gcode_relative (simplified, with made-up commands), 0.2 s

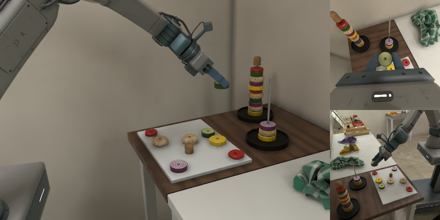R 678 368 206, 71 -4 -71, -5 -100 1, 42. Camera 395 -552 494, 11 93 -36, 99 -14 -6

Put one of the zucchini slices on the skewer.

G91 G1 X36.8 Y-17.6 Z18.1 A-0.1 B0.1 C1.8 S40.2
